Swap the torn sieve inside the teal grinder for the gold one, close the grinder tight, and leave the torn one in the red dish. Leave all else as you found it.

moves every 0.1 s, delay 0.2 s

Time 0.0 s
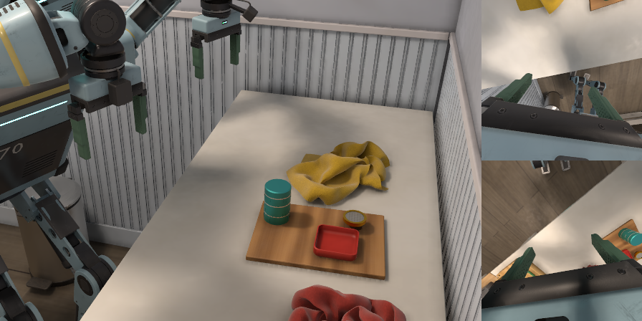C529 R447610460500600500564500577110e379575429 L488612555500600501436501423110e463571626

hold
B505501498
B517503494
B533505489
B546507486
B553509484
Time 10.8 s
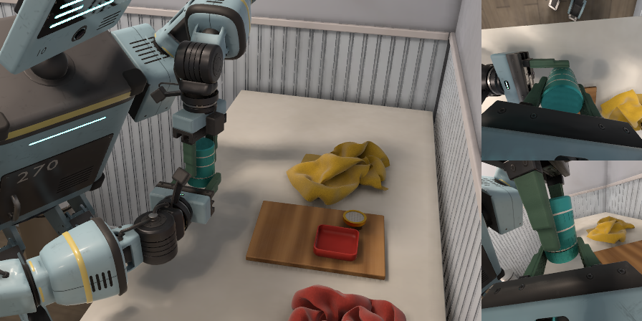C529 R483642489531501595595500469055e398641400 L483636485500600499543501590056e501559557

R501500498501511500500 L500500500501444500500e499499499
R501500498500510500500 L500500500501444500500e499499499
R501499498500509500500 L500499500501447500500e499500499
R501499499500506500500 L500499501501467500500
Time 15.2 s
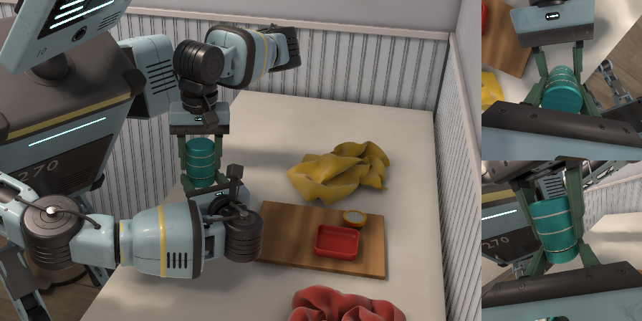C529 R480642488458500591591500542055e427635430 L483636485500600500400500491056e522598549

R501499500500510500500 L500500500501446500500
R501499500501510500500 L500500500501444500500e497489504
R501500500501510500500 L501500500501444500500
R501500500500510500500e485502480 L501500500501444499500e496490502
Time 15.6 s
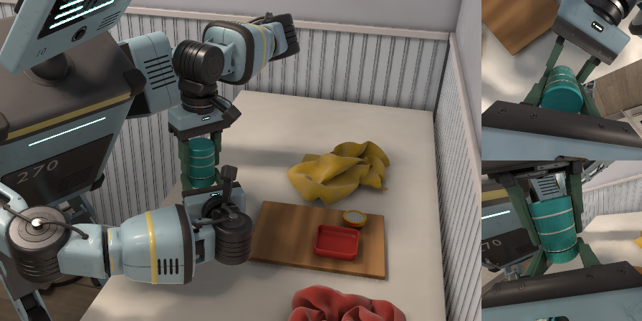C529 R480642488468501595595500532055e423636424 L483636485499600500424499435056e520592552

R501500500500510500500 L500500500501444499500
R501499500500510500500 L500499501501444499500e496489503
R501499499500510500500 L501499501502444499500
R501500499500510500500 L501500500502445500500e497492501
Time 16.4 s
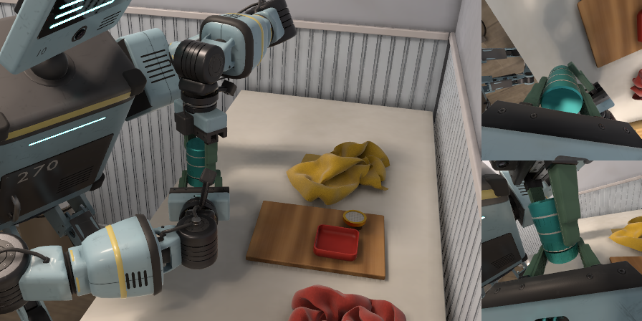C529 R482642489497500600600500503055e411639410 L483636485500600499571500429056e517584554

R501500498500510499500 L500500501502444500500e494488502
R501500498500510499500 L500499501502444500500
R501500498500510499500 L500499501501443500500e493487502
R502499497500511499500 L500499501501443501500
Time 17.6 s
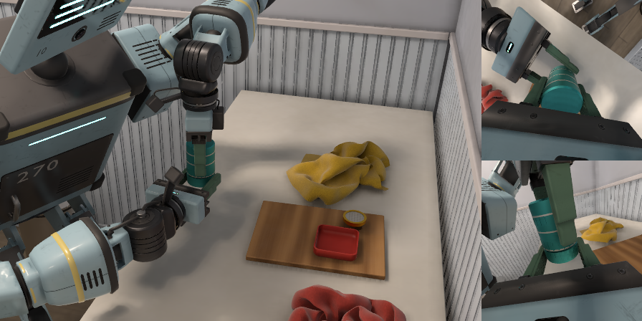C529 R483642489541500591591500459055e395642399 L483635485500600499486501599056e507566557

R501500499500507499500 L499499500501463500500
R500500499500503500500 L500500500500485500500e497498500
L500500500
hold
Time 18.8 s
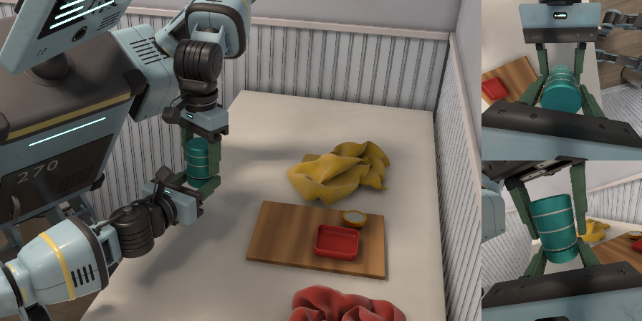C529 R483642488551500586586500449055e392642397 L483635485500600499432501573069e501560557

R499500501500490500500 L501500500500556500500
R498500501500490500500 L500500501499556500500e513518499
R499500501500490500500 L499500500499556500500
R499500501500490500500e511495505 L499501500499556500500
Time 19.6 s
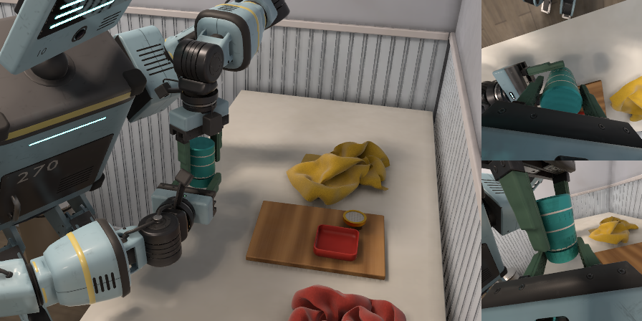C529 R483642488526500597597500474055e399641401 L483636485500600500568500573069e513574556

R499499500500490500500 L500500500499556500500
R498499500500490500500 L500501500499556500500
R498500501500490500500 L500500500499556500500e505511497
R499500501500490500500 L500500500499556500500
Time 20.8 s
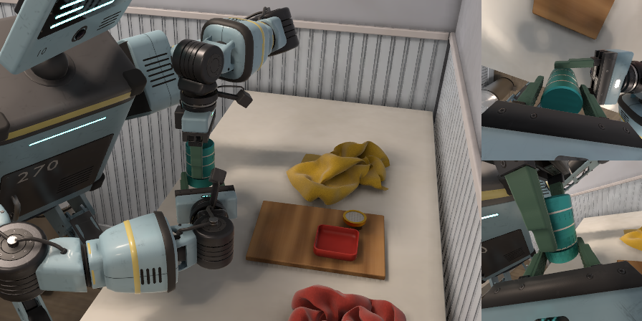C529 R481642488480500598598500520055e416638415 L483636485500600500482500402069e519589552

R499499500500490500500 L500500500499556500500e503512496
R498499500500490500500 L500500500499556500500
R498500500500490500500 L500501500500555500476e503511495
R499500500500493500500 L500500500500540500500
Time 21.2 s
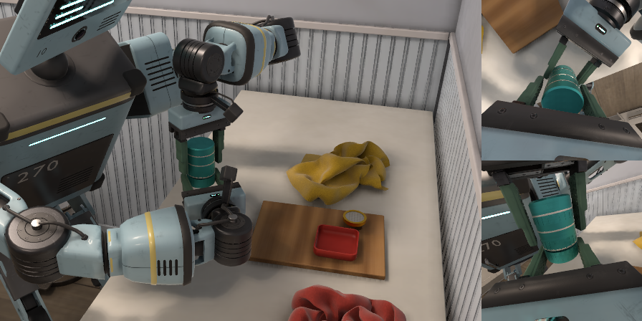C529 R480642488465500594594500535055e423636424 L483636485500600499415500447069e521593551

L499500500500518500500
hold
L500500500500499500500
R500500500500503500500 L500500500500483500500e497489504
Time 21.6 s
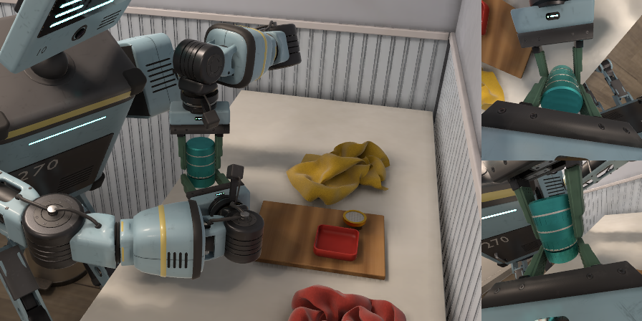C529 R480642488458500591591500542055e427635430 L483636485500600500400500491056e522596550

R501500500500507500500 L500500500500461500500
R501499500500509500500 L500499500500447500500
R501499500500510500500 L500499500501444500500e496487504
R501500500500510500500 L501499500501444500500
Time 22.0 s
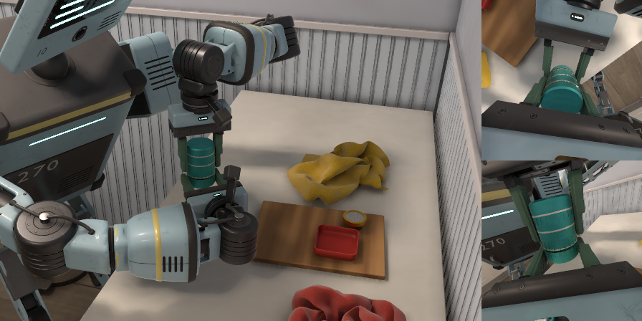C529 R480642488462500593593500538055e425636427 L483636485500600500406500465056e521593551

R501500500500510500500 L501500500502444499500e496489501
R501500500500510500500 L501499500502443499500
R501500500500510500500 L501499500502443499500e495488501
R501500499500510501500 L501499500502445499500
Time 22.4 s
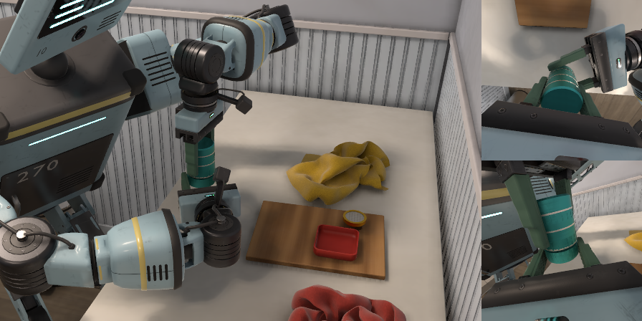C529 R481642489476500597597499524055e418638418 L483636485499600499462499407056e519587553

R501500499500510501500 L501500501502446499500e497493501
R501500499500510500500e486499485 L501500501502445499500e497494501
R501500499500510500500 L501500501502445499500
R501500498499510500500 L500499501502444499500e494487501
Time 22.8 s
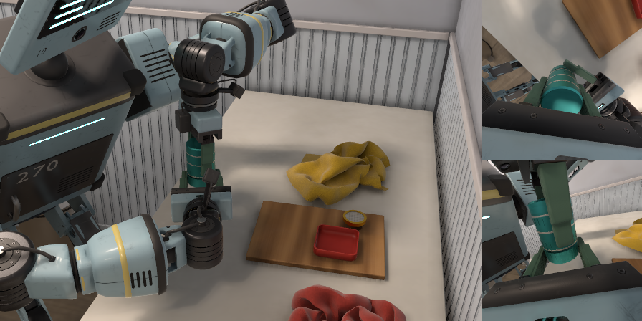C529 R481642489493500600600500507055e412640412 L483635485499600499551500414056e517583554

R501500498499510500500 L500499501502444499500
R501500498500510500500 L500500502502444500500e493487502
R501500498500510500500 L500500502502444500500
R501500498500511499500 L500499501502444500500e492486501
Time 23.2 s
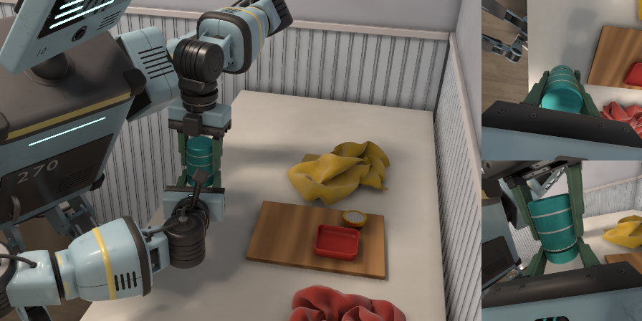C529 R482642489507500600600500493055e407640406 L483635485500600499598500479056e515579555

R501500498500511499500 L500499501502443500500
R502500497500510499500 L500499501501443501500e492487502
R502500498500510498500 L500499501501444501500
R502500498500510498500 L500499501501444501500e490486501
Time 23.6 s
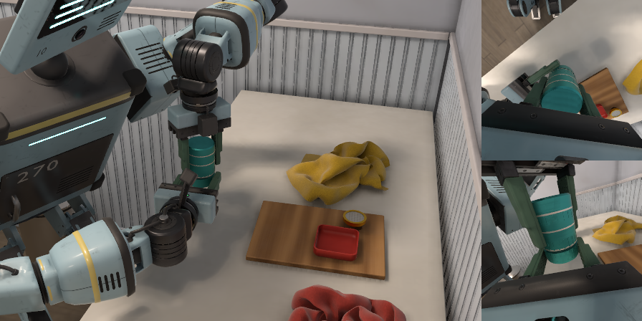C529 R482642489523500597597501477055e401641402 L483635485501600499581500559056e511572556

R501500498500510499500 L499499501501444501500
R501500498499511499500 L499498501501444501500e487485501
R501500498499511499500 L499498500501444501500
R502501498500510499500 L500499500501444501500e485483499
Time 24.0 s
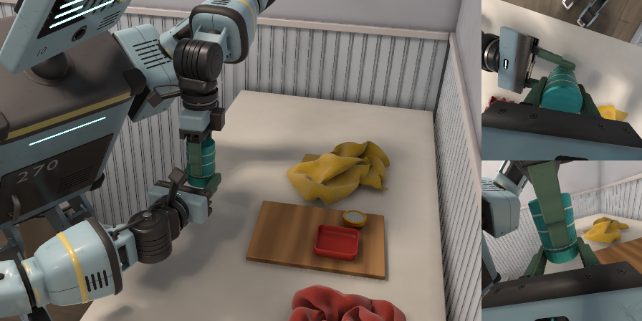C529 R483642489535500594594501465055e396642400 L483635485501600499521501598056e507566557

R502501498500510499500 L500498500501444501500e487486499
R501501499500508500500 L500497500501458500500e494494500
L500496500501480500500
L500496500e505505501
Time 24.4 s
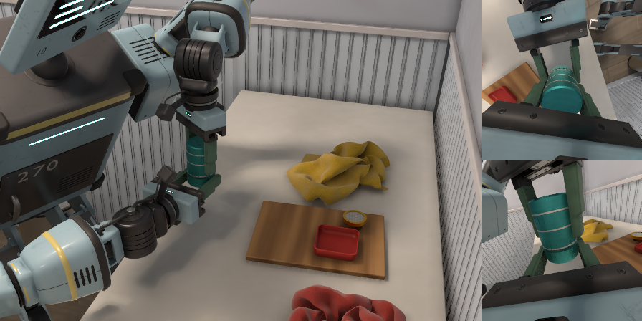C529 R483642488549500587587500451055e392642397 L483635485500600499442501582056e501559557

Le508507501
hold
Le506506501
L500499500
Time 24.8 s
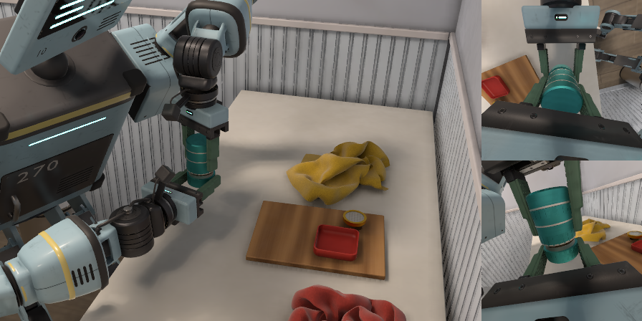C529 R484642488552500586586500448055e392642397 L483633485500600500429500570056e502561557

hold
hold
hold
L502490501500501500500
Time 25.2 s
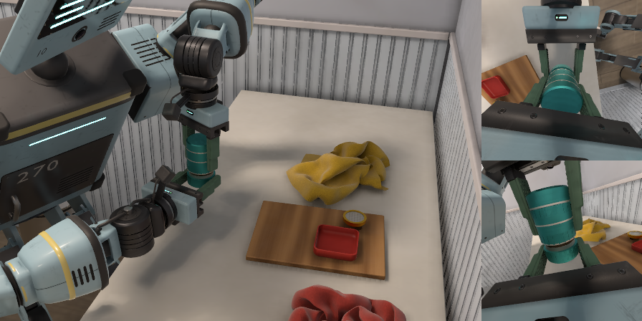C529 R484642488552500586586500448055e392642397 L483633485500600500429500570056e504562557

L506481502500502500500
L517483504499503500500
L531492506500504500500e510512514
L545499509500505500500e515519517
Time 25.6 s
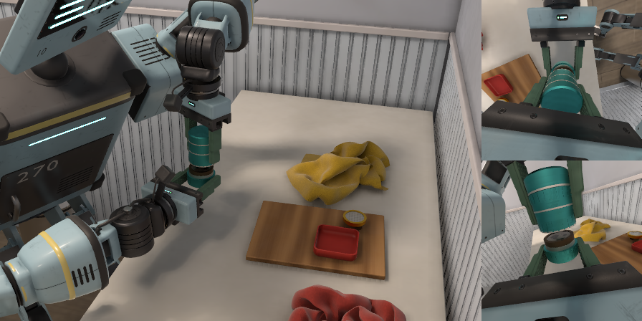C529 R484642488552500586586500448055e392642397 L484629486500600500430500571056e503562559

L552504511500506500500
L552514512500507499500
L547525510500507499500
L537538508500507499500e514524507
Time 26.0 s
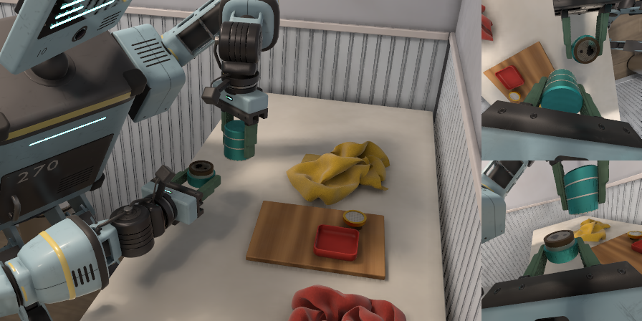C529 R484642488552500586586500448055e392642397 L504629490499600500436500577056e508568566

L526549506500506499500e514525503
L518555504500506500500e513524500
L513554502499506500500e511521497
L508549502500504500500e510520496
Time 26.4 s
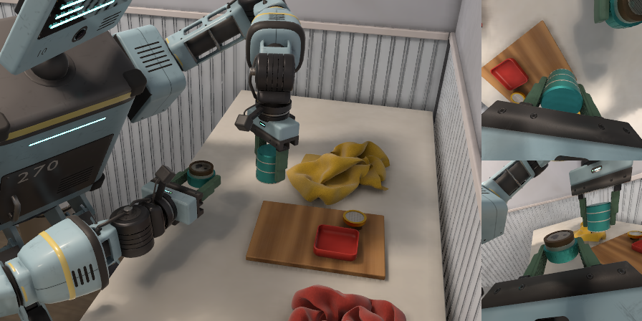C529 R484642488552500586586500448055e392642397 L517644493500600500443500582056e514578569

L504541501
L501529500
L500518500499500499500
L500509500
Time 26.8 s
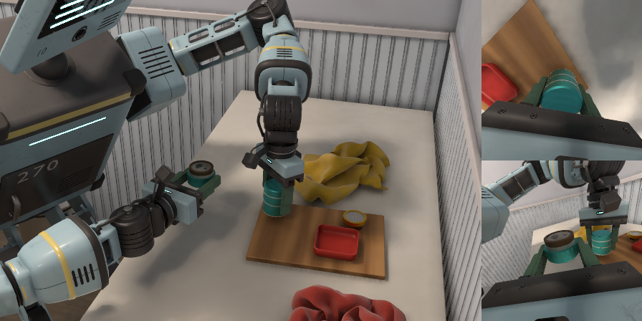C529 R484642488552500586586500448055e392642397 L522666494499600500448499586056e518587567

L500504500500500500512
L500502500
hold
hold
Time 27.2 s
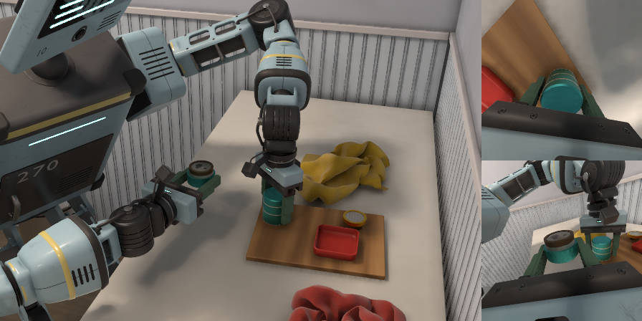C529 R484642488552500586586500448055e392642397 L522670494500600500448500586064e519588566

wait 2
L500485500500500500503
L499469500500500500507
L498452499
L495443499e490480508
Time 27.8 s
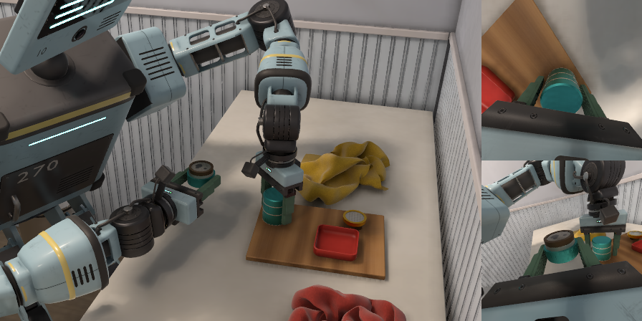C529 R484642488552500586586500448055e392642397 L522668494500600500448500586069e519587566

L488439497e489479505
L478442495e488478501
L464453492e487476495
L452467490e487476489
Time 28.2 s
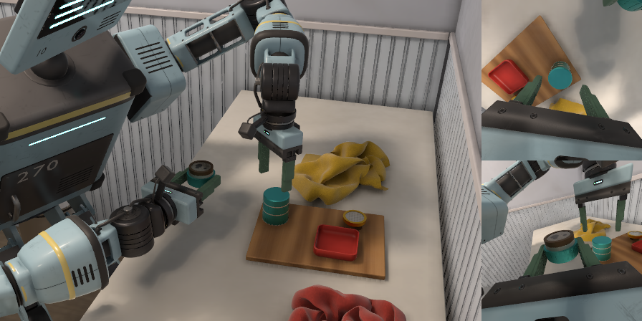C529 R484642488551500586586500449055e392642397 L519645494500600500448500586075e514579569

L444482488e487478484
L443494488500500501497e488481481
L452502490500500501500e490486481
L465506493500500501492e493490484
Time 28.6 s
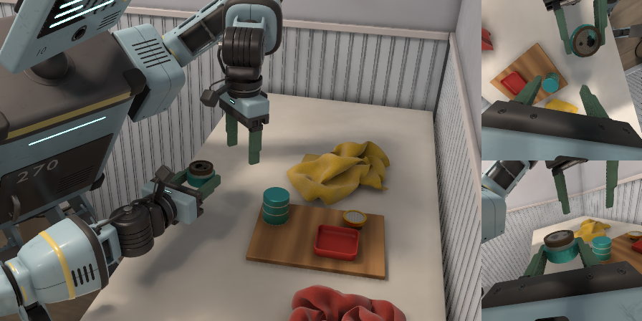C529 R483642488551500586586500449055e392642397 L503630490501600500448501586075e509569565

L478513496e498497488
L488517498e501502491
L495514499
L499507499500500500475
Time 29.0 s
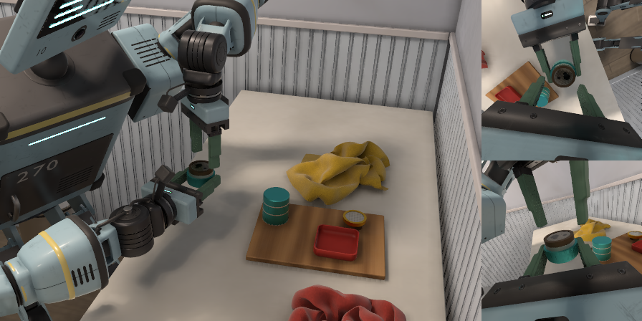C529 R483642488551500586586500449055e392642397 L485631486501600500448500586064e506564558

hold
L500501500
hold
hold
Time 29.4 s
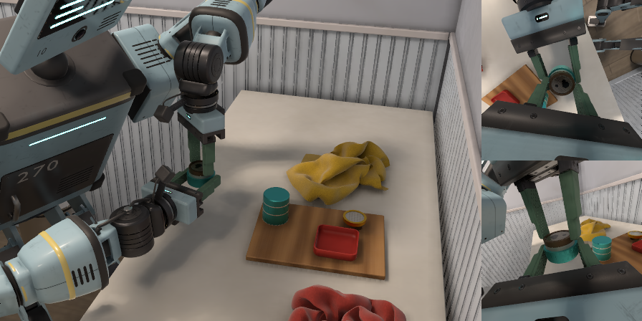C529 R483642488551500586586500449055e392642397 L483636485500600500448500586047e506565557

hold
L502490500
L506480499
L519482495
L533491492
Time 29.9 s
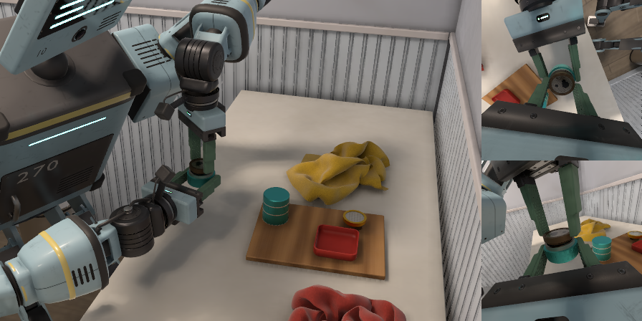C529 R484642488552500586586500448055e392642397 L484633485500600500448500586047e506565557

L548500488e511514498
L556505486e513517494
L558512486e513518491
L556518486499500499500e515523489
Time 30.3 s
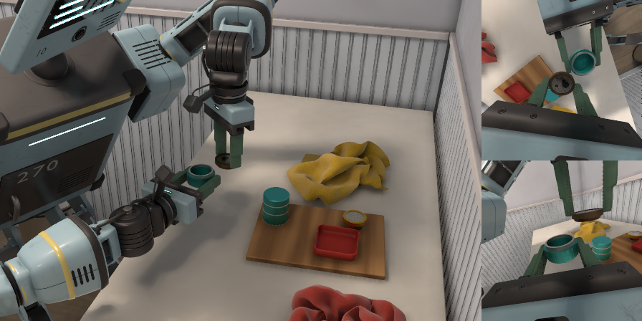C529 R483642488552500586586500448055e392642397 L500630482499600500448499586047e507567558

L554525486e516528487
L553530487e514528484
L551533487e511526482
L550534487
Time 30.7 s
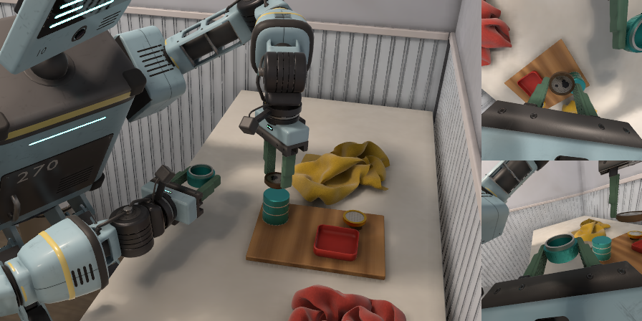C529 R483642488552500586586500448055e392642397 L520637477499600500448500585047e514577553

L549534487
L544534488e506528477
L529530492e507529485
L515525496e505521493
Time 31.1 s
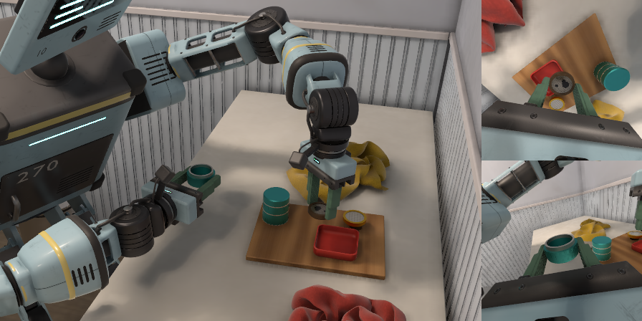C529 R484642488552500586586500448055e392642397 L544653472499600500448499585047e518588544

L505514498
L501506498
hold
hold
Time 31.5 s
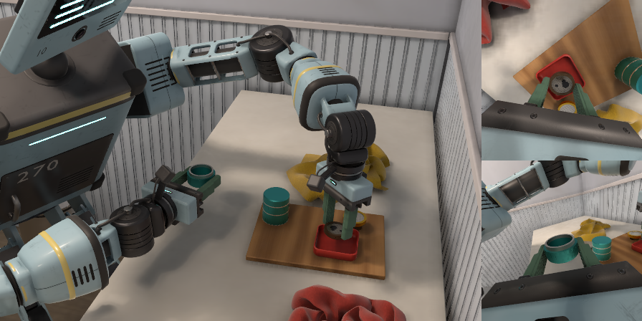C529 R484642488552500586586500448055e392642397 L550662470500600500448500585047e520596539

hold
L502508501
L504516502
L503518502
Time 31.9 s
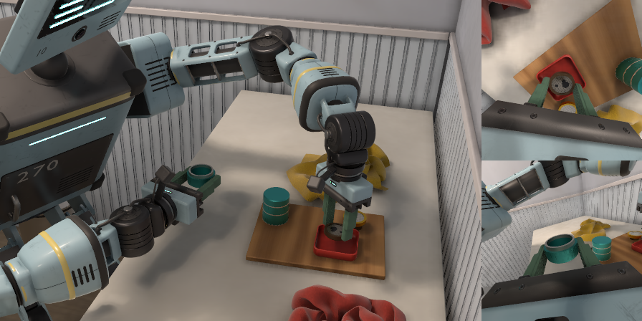C529 R484642488552500586586500448055e392642397 L551662470500600500448500585047e520597539

L501514501
L500509501
L500504500500500499510
L500502500500500500509
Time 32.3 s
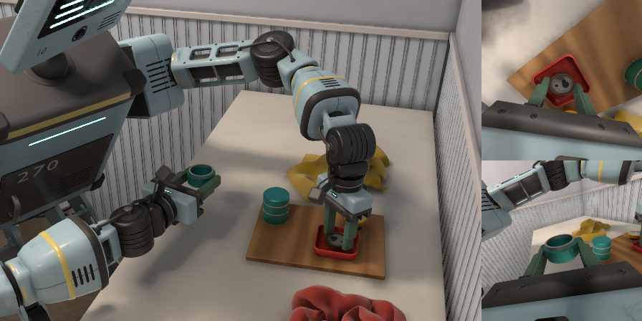C529 R484642488552500586586500448055e392642397 L552669470500600500448500585047e520599539

hold
hold
hold
hold
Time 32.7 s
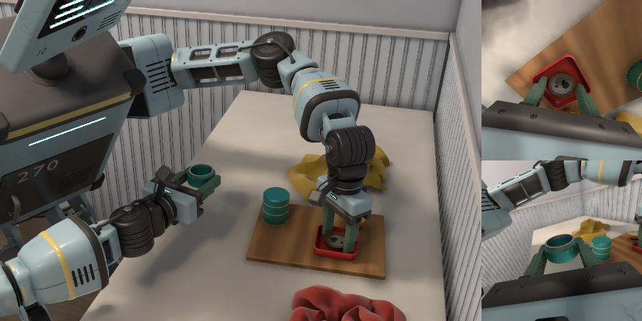C529 R484642488552500586586500448055e392642397 L552670470500600500448500585056e520600539

L500490500
L501480502500500499508
L508473511
L515475522500500500520e502493519
L521484531e505500524
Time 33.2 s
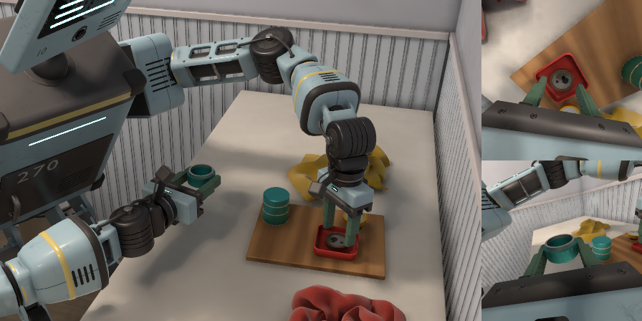C529 R484642488552500586586500448055e392642397 L552664471501600500448500586064e520597539

L522496534e504502526
L517503526
L511505516
L505505507
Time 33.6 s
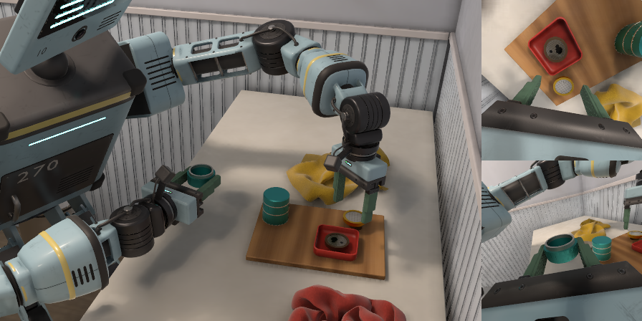C529 R484642488552500586586500448055e392642397 L560659484500600500448500585077e521596549

L502503503
hold
hold
hold
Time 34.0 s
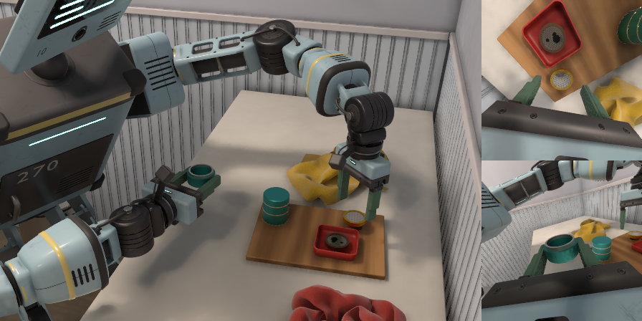C529 R484642488552500586586500448055e392642397 L562660487500600500448500585077e522597552

L500506500500500500491
L501513501500500500486
L501516502
L501513501
L500509500
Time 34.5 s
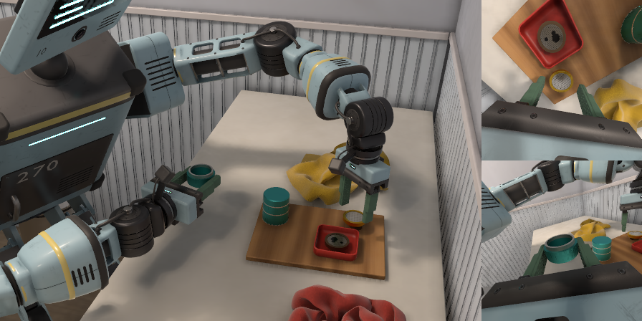C529 R483642488552500586586500448055e392642397 L562664487500600500448500585063e522598552

L500505500
L500502500
hold
L500500500500500500474
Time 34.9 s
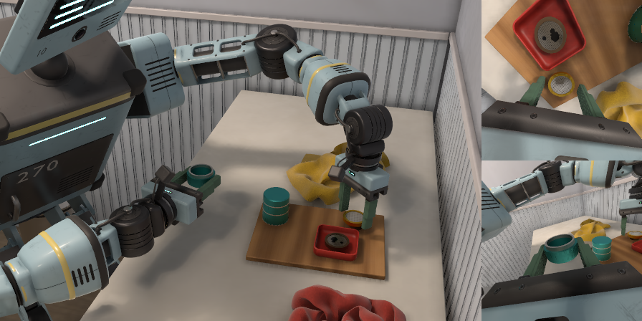C529 R484642488552500586586500448055e392642397 L563667487500600500448500586063e522599552

hold
hold
hold
hold
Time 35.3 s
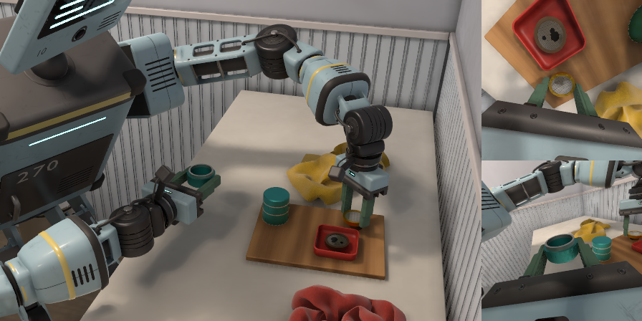C529 R484642488552500586586500448055e392642397 L563667487500600500448500585048e522599552

hold
L500487500
L498473500
L490461500e496483507
L479456500e495481512
L465460500e495480514
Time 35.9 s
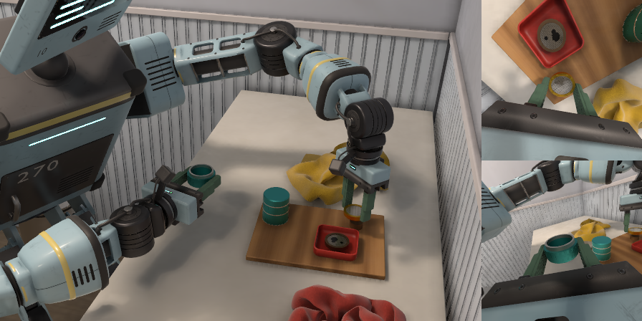C529 R484642488551500586586500449055e392642397 L562662487500600500448500585047e522597552

L453469499e494481517
L448475500e494483515
L447476500e493483513
L446477499e493485509
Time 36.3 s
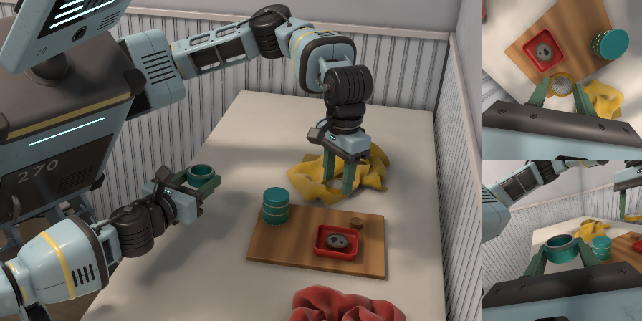C529 R483642488551500586586500449055e392642397 L549646487501600500448501586047e520589558

L445477499
L445479499501500502500
L444481499
L443486499e492485497
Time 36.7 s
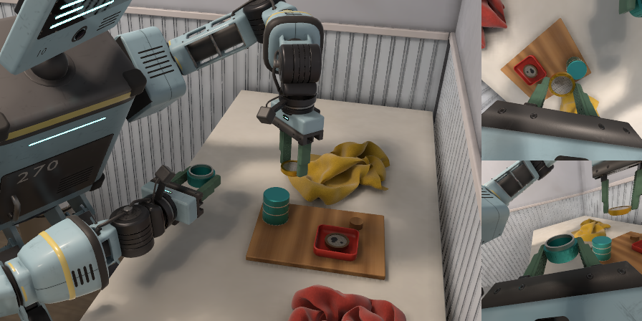C529 R484642488551500586586500449055e392642397 L526636487501600499448501585047e516582563

L442490499e493487495
L443495499e492486491
L446499499e491485489
L459504499e494490489
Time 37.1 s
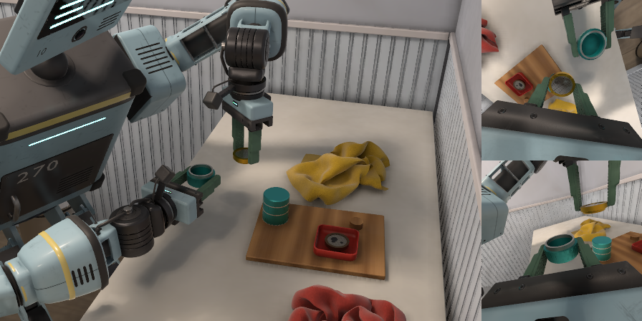C529 R483642488551500586586500449055e392642397 L502629486501600500448501586047e513575562

L473507499
L487508499
L496505500
L499503500
